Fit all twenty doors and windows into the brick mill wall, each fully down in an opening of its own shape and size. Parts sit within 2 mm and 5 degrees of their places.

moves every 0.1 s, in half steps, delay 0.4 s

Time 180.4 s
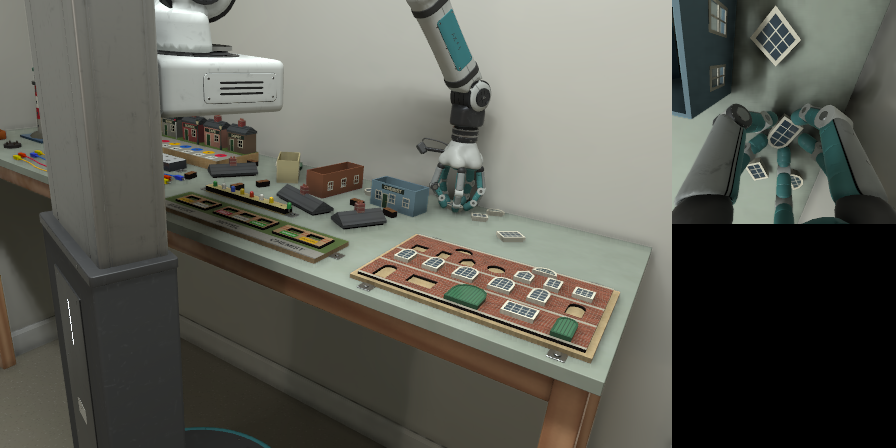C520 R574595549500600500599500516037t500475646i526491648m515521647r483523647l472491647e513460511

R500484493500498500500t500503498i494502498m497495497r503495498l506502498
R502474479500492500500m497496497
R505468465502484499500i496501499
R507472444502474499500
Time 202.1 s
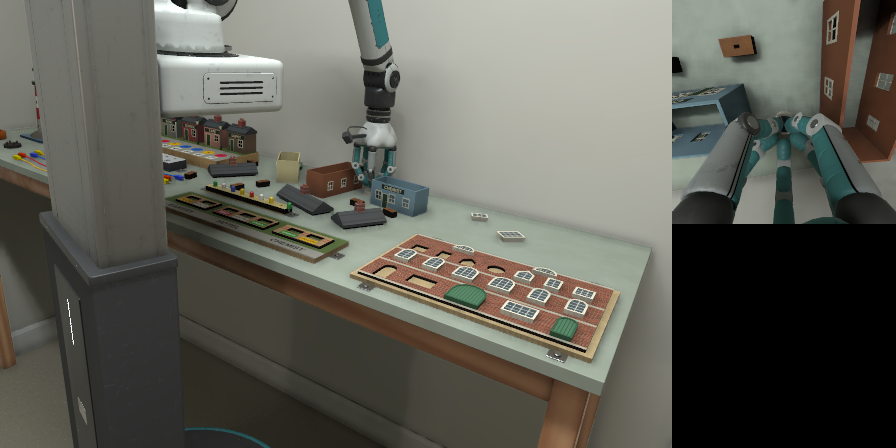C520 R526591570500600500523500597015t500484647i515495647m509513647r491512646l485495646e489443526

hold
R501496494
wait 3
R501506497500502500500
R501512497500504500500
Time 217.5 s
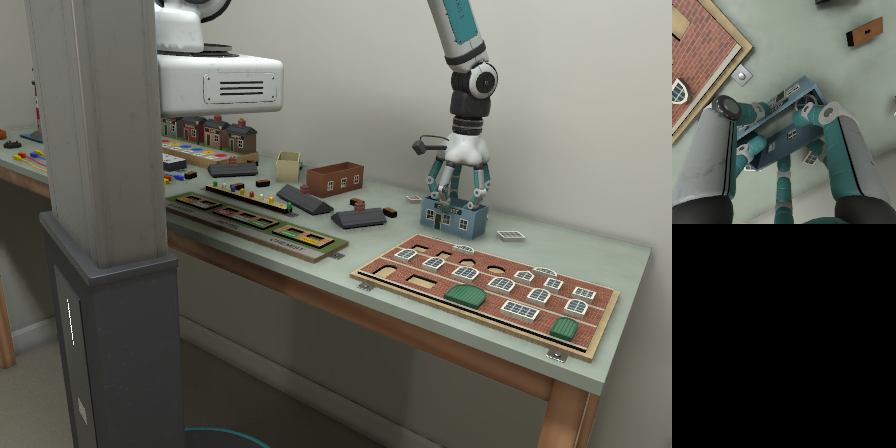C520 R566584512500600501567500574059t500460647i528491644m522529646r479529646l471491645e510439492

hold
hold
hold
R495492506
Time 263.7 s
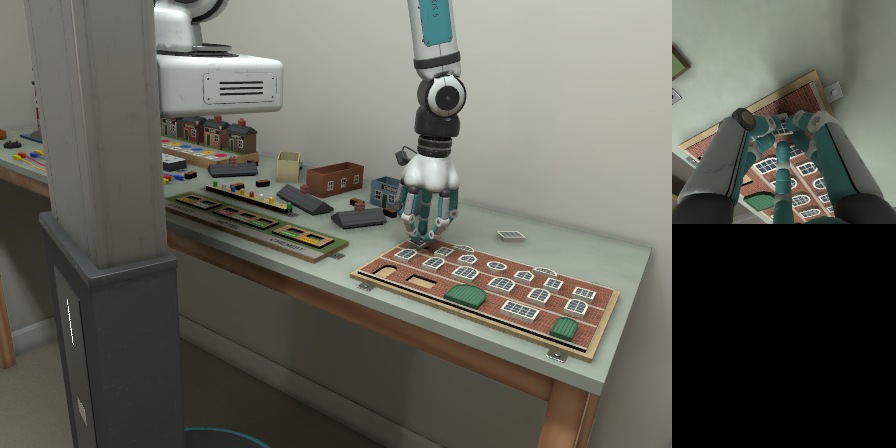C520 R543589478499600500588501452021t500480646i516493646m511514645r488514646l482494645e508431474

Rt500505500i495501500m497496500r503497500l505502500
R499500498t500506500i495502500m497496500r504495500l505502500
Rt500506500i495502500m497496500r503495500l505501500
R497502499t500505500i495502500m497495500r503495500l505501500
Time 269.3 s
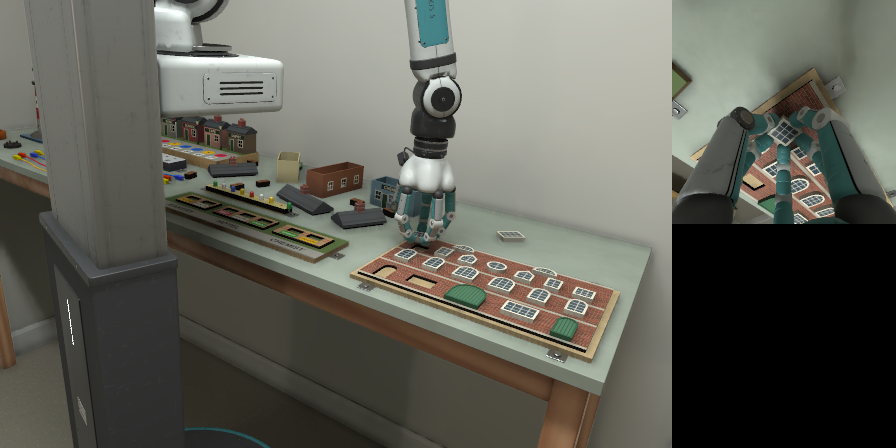C520 R542589478500600500581500441030t500477647i523493647m513517647r486519647l479494646e507430474

R498506497
hold
R497500499i494502497l504499498
hold
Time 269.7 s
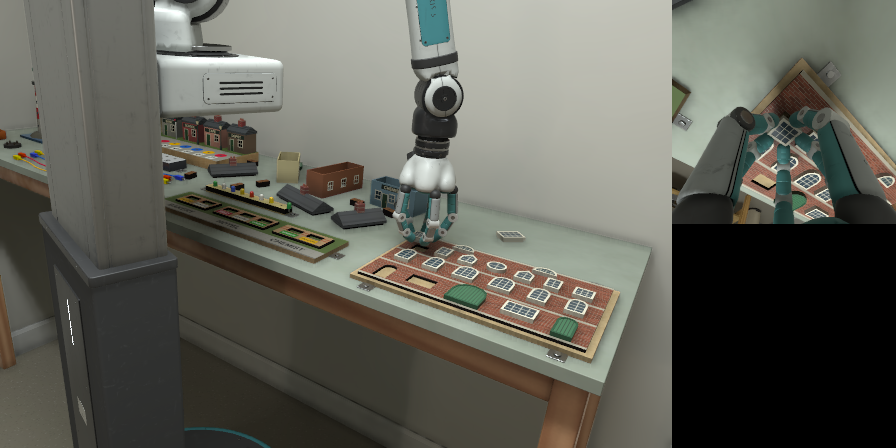C520 R542589477500600500569500428030t500477647i523493647m513518647r486519647l479494646e508430473

hold
R501504497500502500500
R501508497500504500500t500504498i495502498m498497498r503497498l503500499
R499508498t500501500i498501500m499499500r501499500l501500500
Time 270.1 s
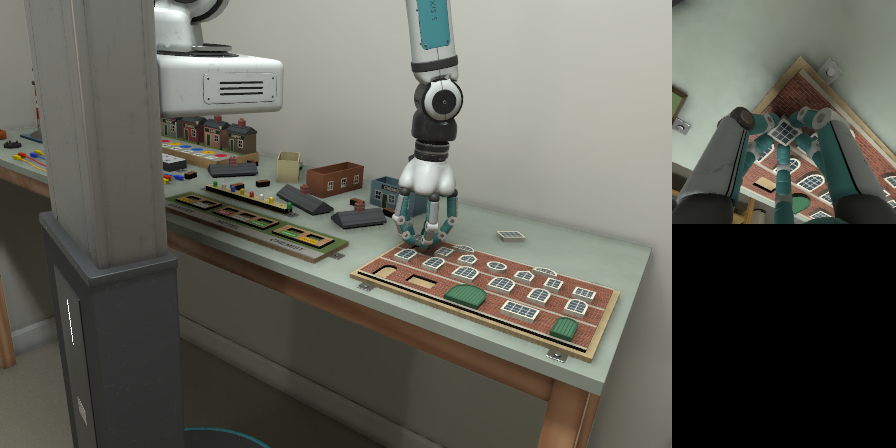C520 R542590477500600500568500427030t500477647i523493647m513517647r486519647l479493646e508431473

R500506500t500499500i501500500m500501500r500501500l499500500
R500506500
Rt500499500m501500500r500501500l499499500
R499502498t500499500i501500500m501501500r499501500l499499500
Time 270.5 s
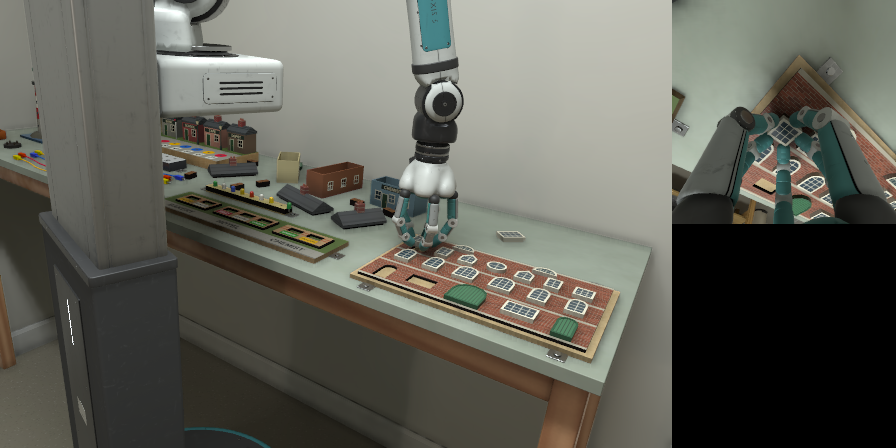C520 R542591477500600500567500426030t500477647i523493647m513518647r486519647l479493646e509432473

Rt500497500i503499500m502502500r498503500l497499500
Rt500495500i505498500m504506500r497505500l495499500
Rt500495499i505498499m504506499r497505499l496499500
Ri505498499r497505499
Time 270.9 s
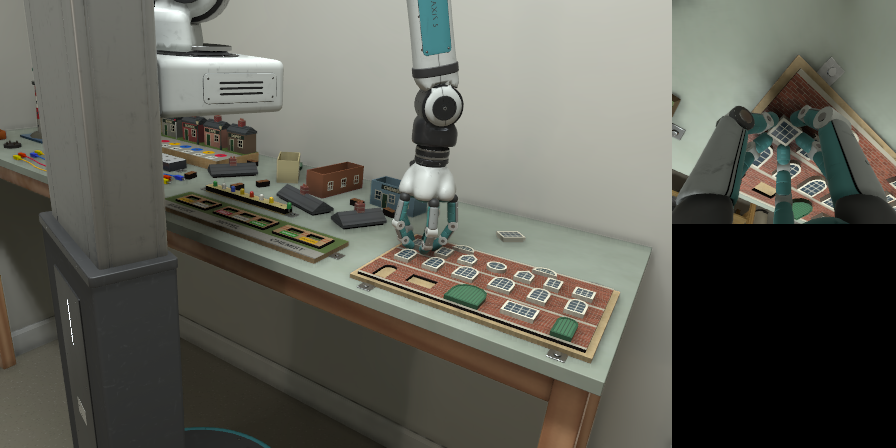C520 R542592477500600500567500425032t500475647i525492647m514519647r485520647l478493646e510433473

Ri503499500m502503500
Ri499500500r500500501
Rt500501500m499500500r501499500l502501500
R497494499t500503499i496501498m498498499r503496498l504501498
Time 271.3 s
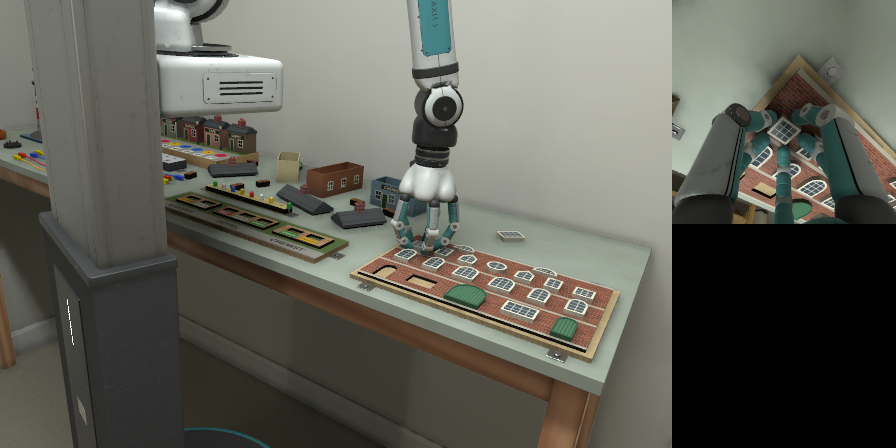C520 R542593477500600500567500425040t500471647i528491647m516522647r483523647l474491646e510433473

R497488499r503497498
R494476509t500502499i497501499
R489466522500498500500i499501500m499499500r501499500l501501500
R476464546500496500500t500500501i501500502m501500502r499501502l499500502
R464470571500494500500t500504501i499501502m499498502r501498502l502501502
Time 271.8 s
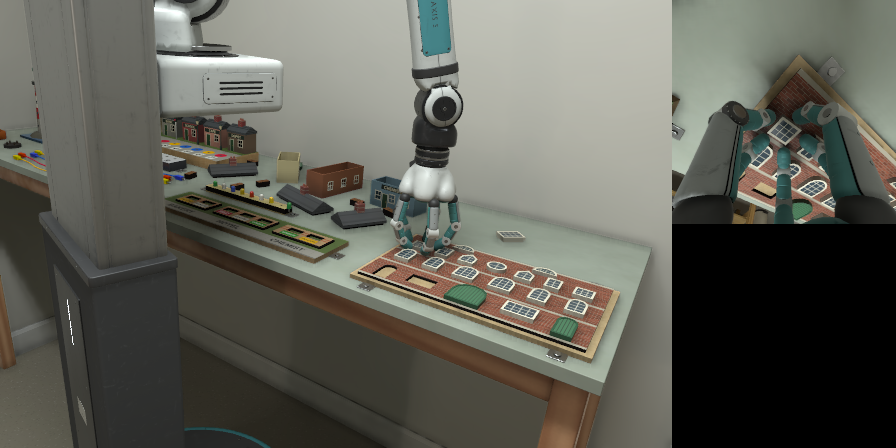C520 R542593477500600500567500425042t500471646i528491646m516523645r483524646l475492646e510433473

R457478588500492500500t500507501i495502501m496495501r503495501l506502501
R452484596500492500500t500510500i491503500m494492500r506492500l504501500
R451484597500492500500t500504500i490503500m497496500r503496500l505501500
R452484599501490502500t500504500i495501500m497496500r503496500l504501500
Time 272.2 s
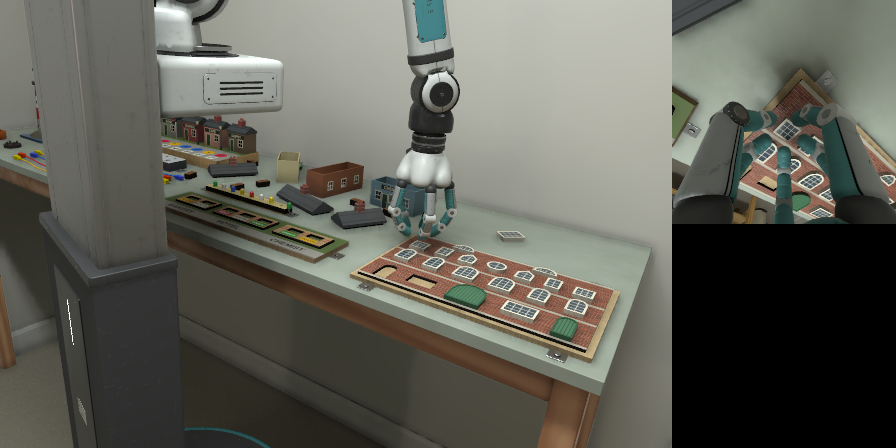C520 R540587482500600500568500426038t500473645i527491645m515521645r484522645l477493645e505428476

R452486599501490502500t500501500m499499500l502501500
R452486599503492501500t500503499i496501498m497495498r503495498l504501498
R451486597503492501500t500501500i498501500m499499500r501499500l501501500
R451488597501492502500t500501500i498501499m498498499r501498499l502501499
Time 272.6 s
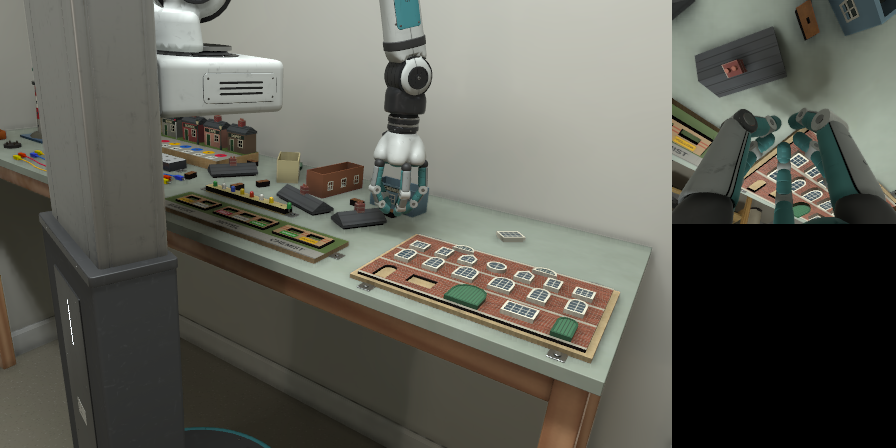C520 R532583500500600499571499430024t500481646i521493647m512516647r488517647l481494646e498424489

R454488598500490500500t500502499i497501498m498497498r502497498l503501498
R455486600502490499500t500499500i500500501m500499500r501500500l499500500
R454486598503492501500t500502499i497501499m498497499r502498499l502501499
R452488596501492502500
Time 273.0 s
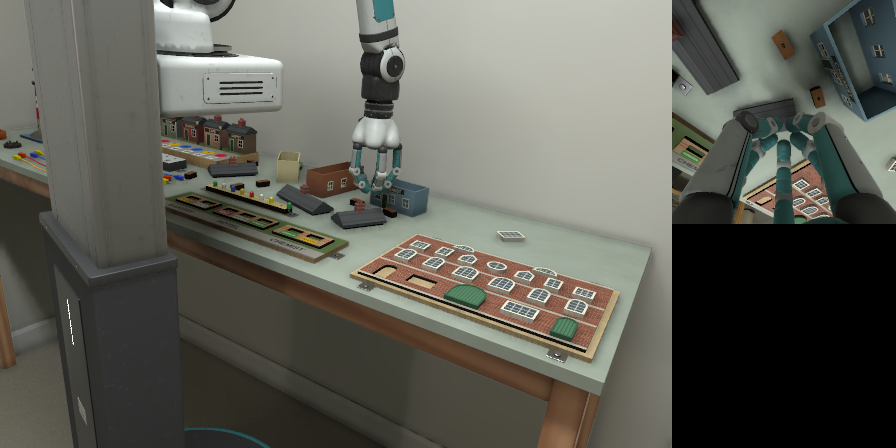C520 R520580524500600500576500435016t500483646i516495646m509512646r490513646l485495646e489423502

R452488596501492502500
R454488598501492502500l502500500
R454490598503490501500t500498502i503499502m503504502r498502502l497499502
R454492598503490501500l497499502
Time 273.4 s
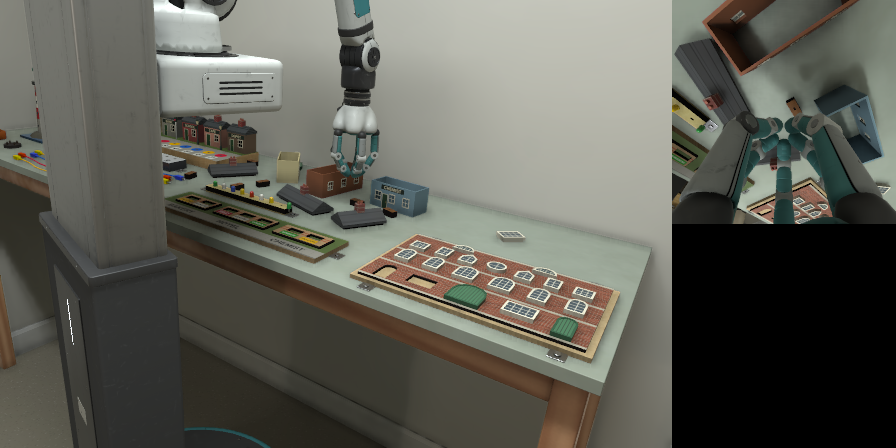C520 R510577546501600499580499441013t500484646i514495646m508511646r492512645l486496645e480423512

R452496596501492502500t500499501m502503501
R454500598501492502500
R452502599500492500500
R451502597502490499500
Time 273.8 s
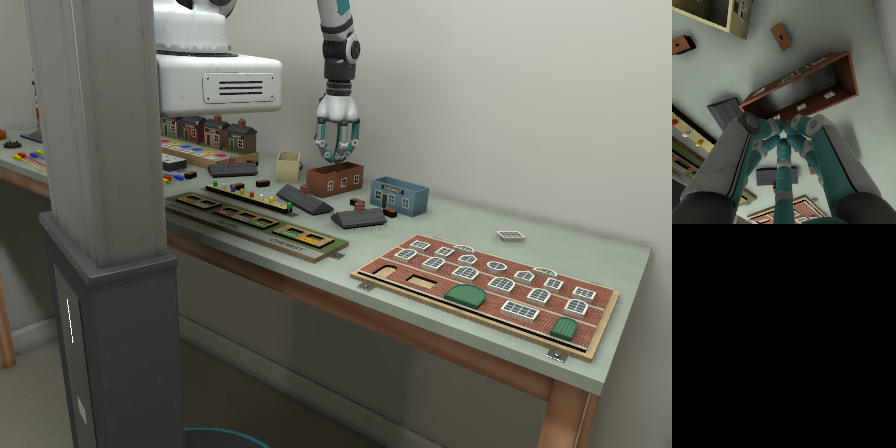C520 R500575567500600499584499446011t500485646i513496645m507510645r492511645l487496645e473426521

R452502596503490501500
R454502595501492502500
R456506594501492502500
R456512591503492501500
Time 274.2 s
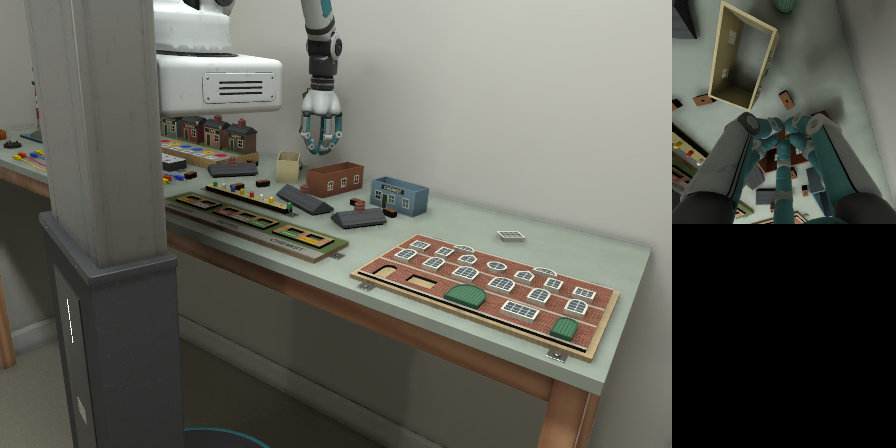C520 R489576589500600499587499451016t500484647i515495647m509513646r490513647l485495646e466433531

R464526574502494499500
R474540550502496499500
R485550527
R495548511503498501500
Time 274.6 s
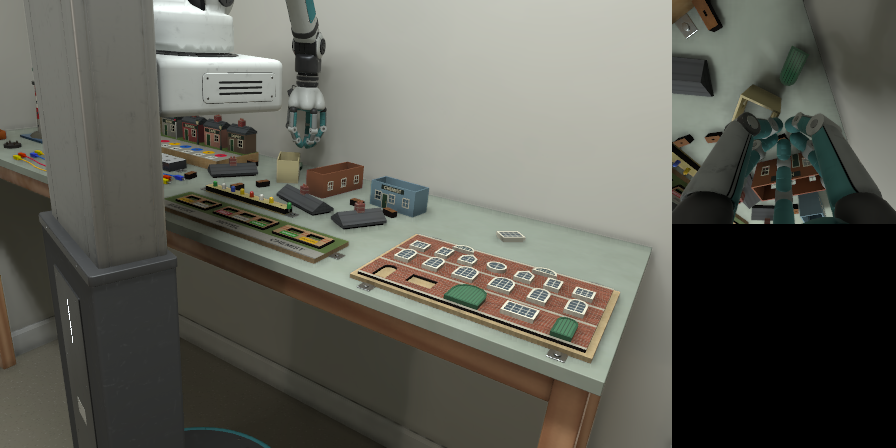C520 R479577611500600499591500457016t500484647i515495647m509513646r490513647l485495646e461443540

R498538501
R501522497
R499508496
R501500497
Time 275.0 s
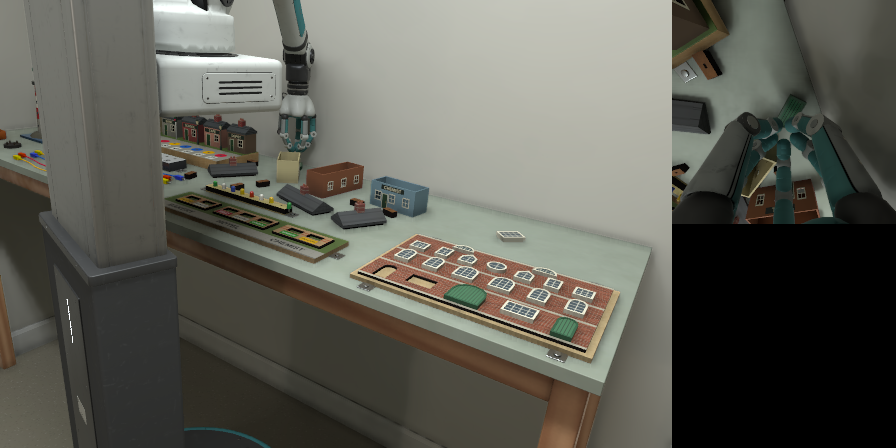C520 R473585623500600499592499460016t500484647i515495647m509513646r490513647l485495646e458455547

hold
hold
hold
hold
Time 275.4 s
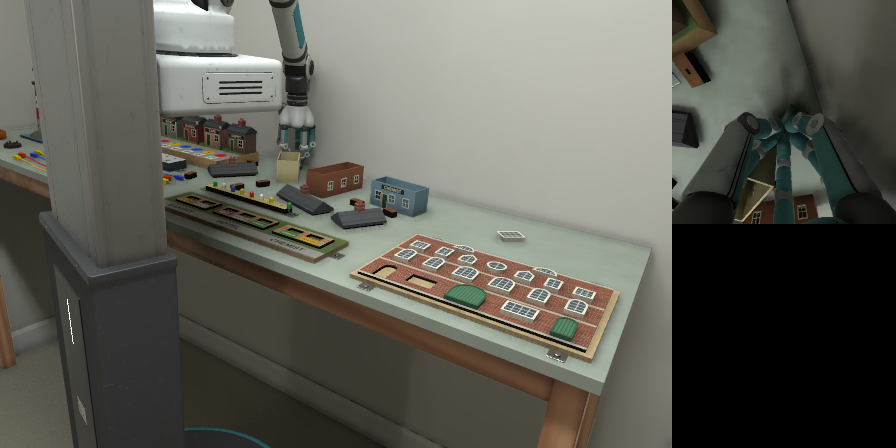C520 R473591623500600500592500461016t500484647i515495647m509513646r490513647l485495646e458460549

hold
R501496494
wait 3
R501504497
R503510498
R503510498
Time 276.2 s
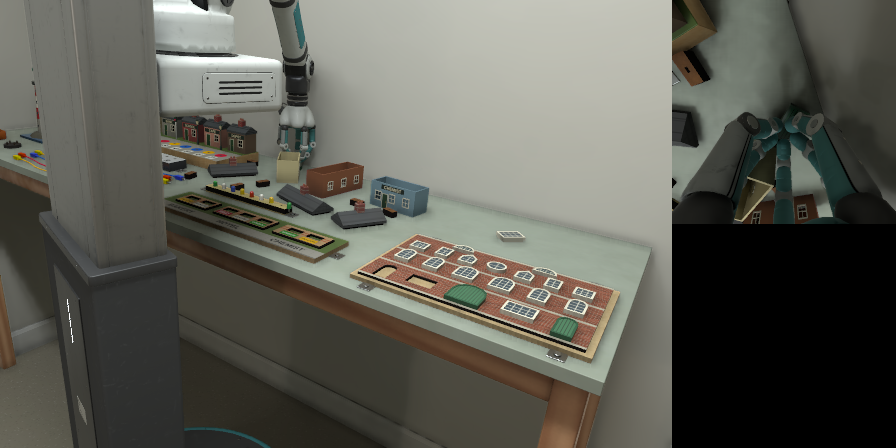C520 R473591623500600500592500461016t500484647i515495647m509513646r490513647l485495646e458459549

R501506497
R493502497
R489502498
R483502500
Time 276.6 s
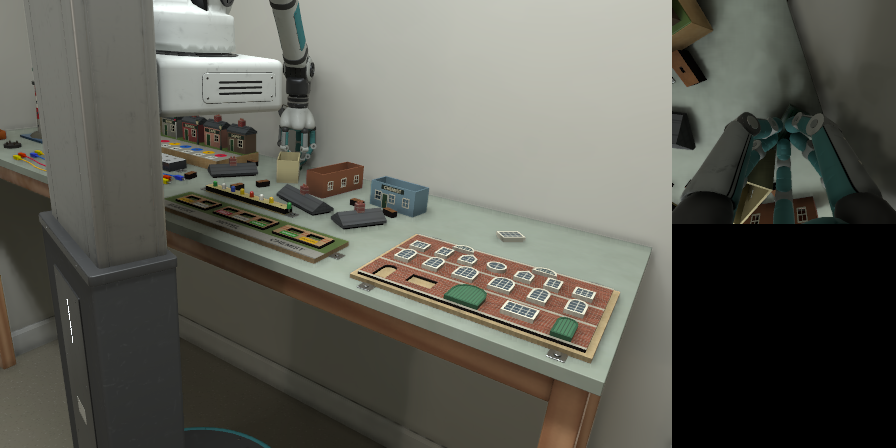C520 R474593623500600500592500461016t500484647i515495647m509513646r490513647l485495646e458460549

R478500500
R476500500
R477500502
R480500499
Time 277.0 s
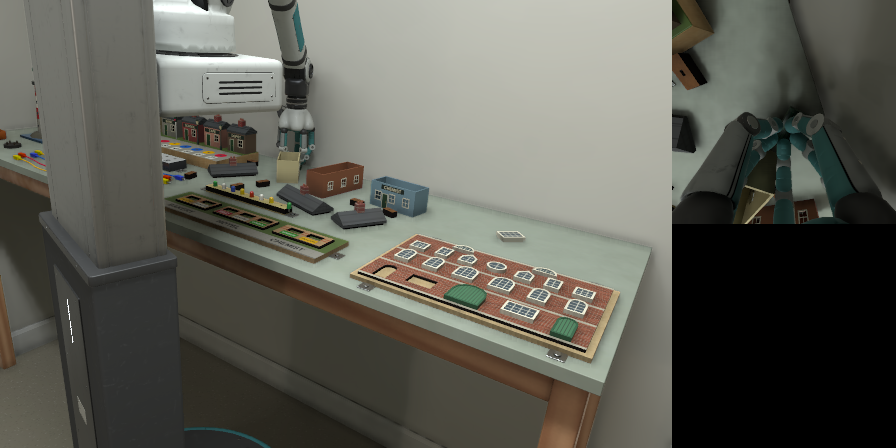C520 R473593624500600500592500461015t500484647i515495646m509513646r491512646l485495646e458461549

R484500499
R492494498r499501500
R498486497
R504474495
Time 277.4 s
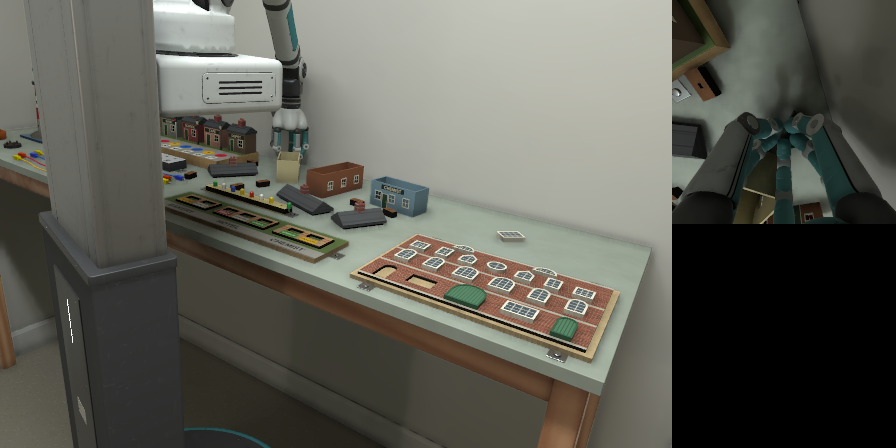C520 R468593625500600500592500461015t500484647i515495646m509513646r491512646l485495646e455461550

R510472493
R512484496
R509502496
R505510497
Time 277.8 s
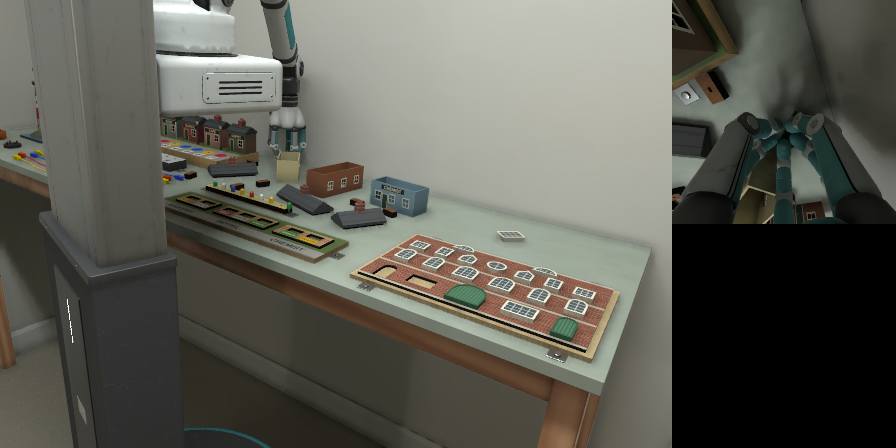C520 R467592625500600500592500461016t500484647i515495647m509513646r490513646l485495646e454460550

R503508498
R501502497
hold
hold
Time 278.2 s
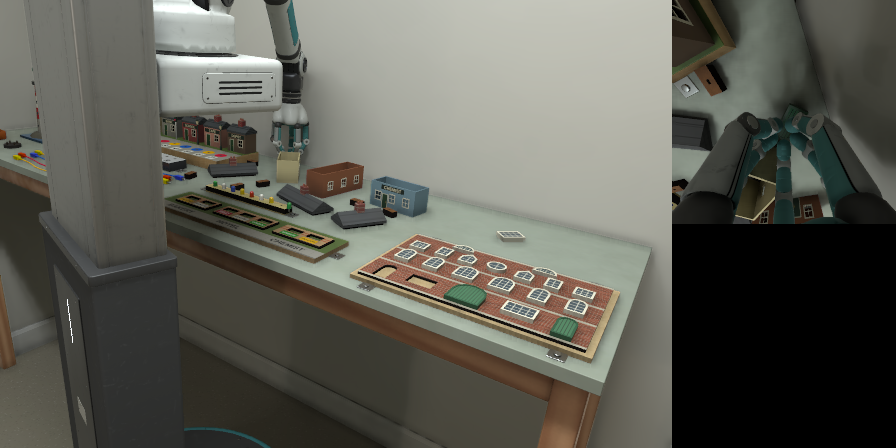C520 R469590624500600500592500461016t500484647i515495647m509513646r490513646l485495646e455458549

R501498497
hold
R502504496500498500500
R501508494500494500500
R501510494500494500500
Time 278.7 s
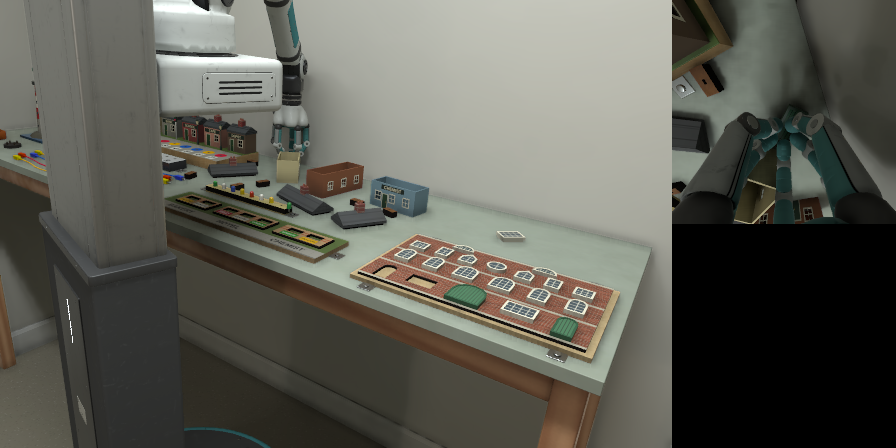C520 R469591624500600500592500461016t500484647i515495647m509513646r490513646l485495646e456459549

R499508496
R496504498
R491500497
R483500497
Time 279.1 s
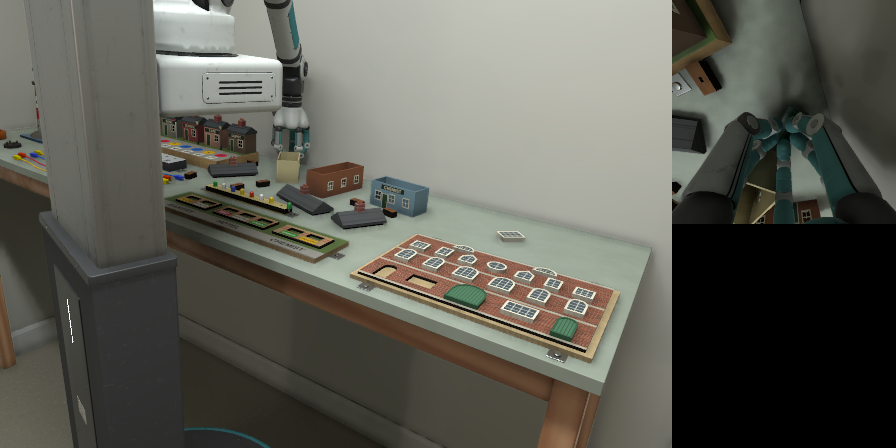C520 R469592624500600500593500464016t500484647i515495647m509513646r490513646l485495646e456460549

R477500499
R476500500
R477500502
R480500499r501500501
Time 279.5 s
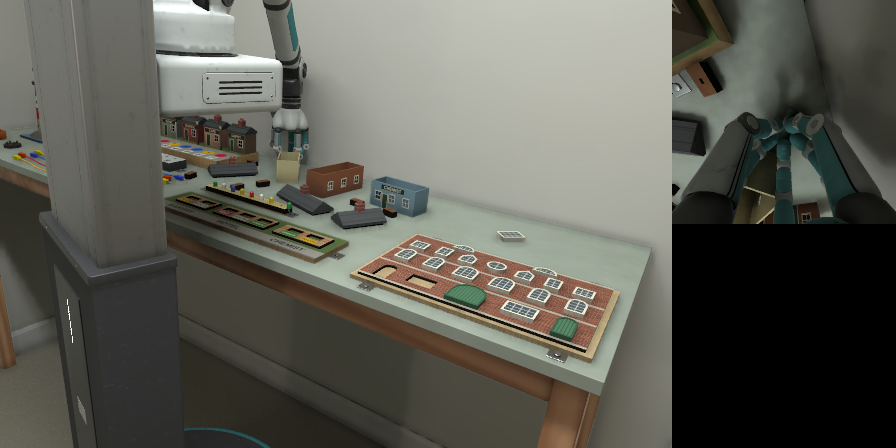C520 R469593624500600500593500464016t500484647i515495646m509513646r490513646l485495646e456461550

R484500499t500498500i504499501m502502501r499501501l498499500
R491494497t500495500i508497501m504506501r497505501l495498500
R497484495t500491500i512496500m506508500r493509500l492497500
R501464497t500490500i512496500m507509500r492510500l490497500
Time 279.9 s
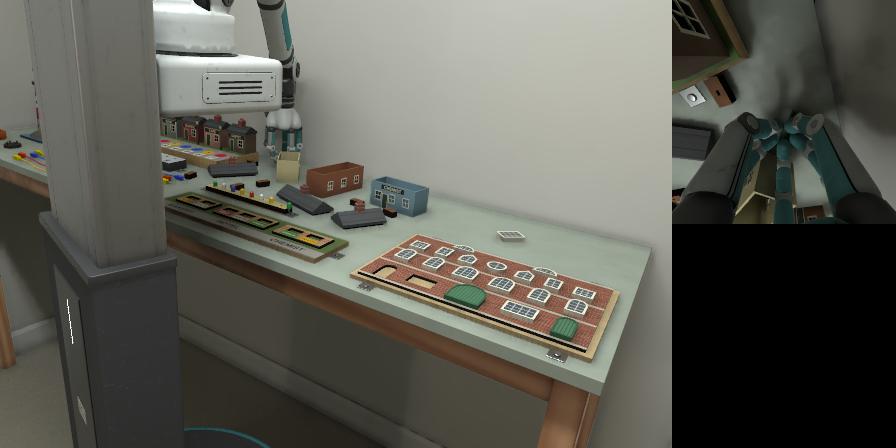C520 R463593625500600500593500464016t500484647i515495646m509513646r490513646l485495646e453461550

R502448499500498500500t500489500i510497500m507509500r493509500l489496500
R504450499500492500500t500489500i509497500m507509500r494509500l488496500
R508464497500486500500t500491500i507498500m505507500r495507500
R513492501500482500500t500495500
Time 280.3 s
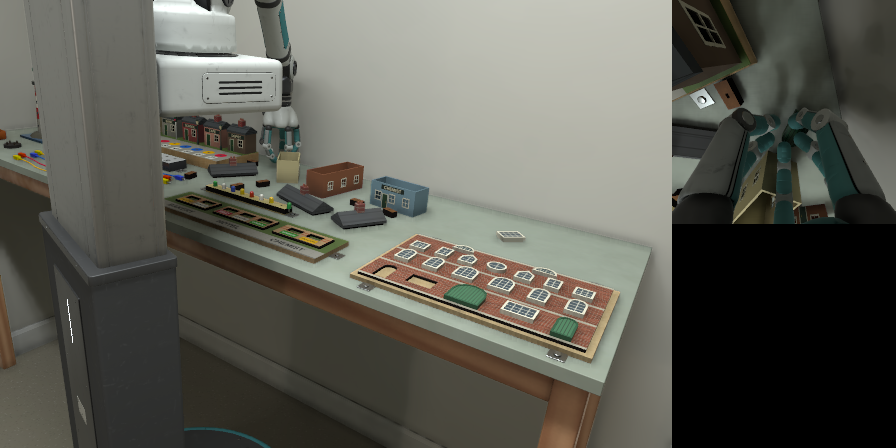C520 R462591625500600500593500464029t500477647i523493647m513518646r487519647l479493646e452460550

R515516504500482500500
R512532504500488500500
R507536503500494500500
R503526501
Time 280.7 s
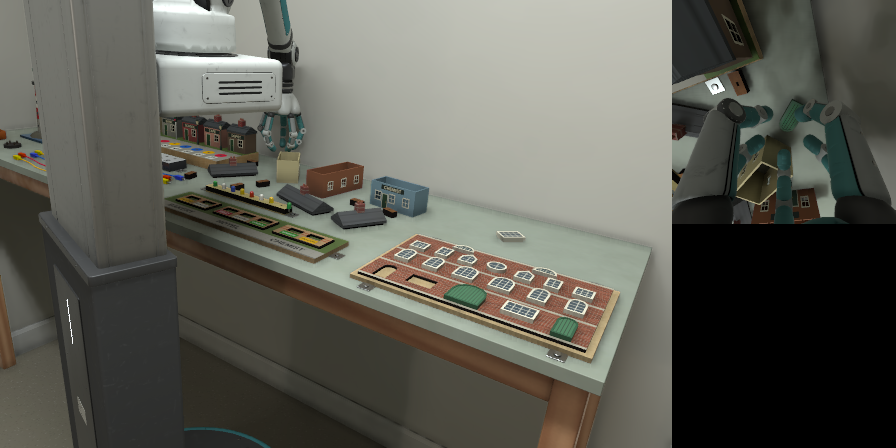C520 R463583625500600500596500471054t500464647i533489647m521528647r480528647l467489646e452454548

R502514499500498500500
hold
hold
R501498497
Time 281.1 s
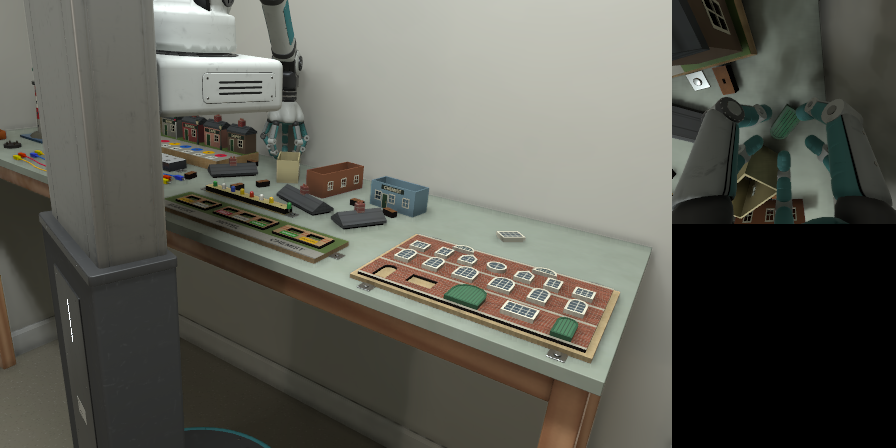C520 R465590626500600499598500479057t500464647i535489647m521529647r479530647l466489646e454459549

hold
R501500497
R501506497500496500500
R502514496500490500500
R502516496
R501512497503496501500t500502500i498500500m499499500r501498500l501500500
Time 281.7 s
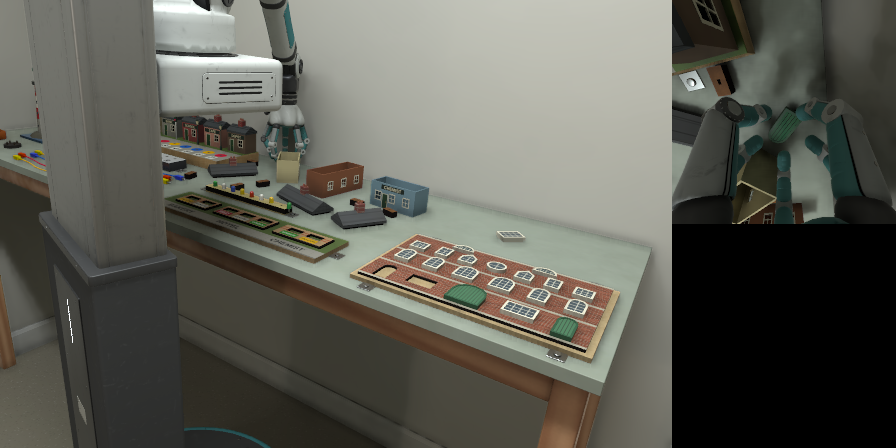C520 R466591626500600499598500479057t500464647i535489647m521529647r479530647l466489646e454461550

R499508498t500505500i495501500m497496500r503496500l504501500
R501504497r503496500
Rt500505500i495502500m497496500r503496500l504501500
Rt500505500i495502500m497496500r503496500l504502500
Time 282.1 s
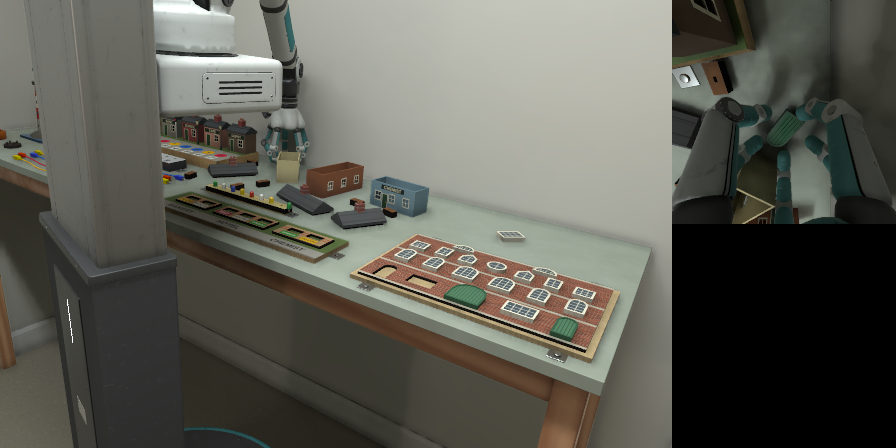C520 R466594626500600499599500484057t500464647i535489647m521529647r479530647l466489646e454463551

Rt500505500i500501500m497496500r500499500l499500500
Rt500505500i500500499m497496500
Rt500505500i500500499m497496500r500500499
Rt500505500m497496500
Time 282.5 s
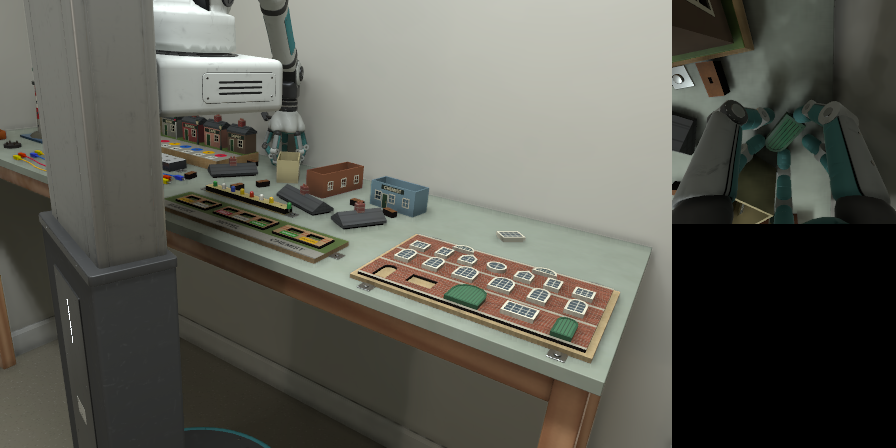C520 R466595626500600500599500485047t500469647i531490647m519526647r481526647l469489646e454464551

Rt500505500m497496500
Rt500505500m497496500
Rt500499500m497496500
Rt500503498i496501499m497496498r503496499l503501499
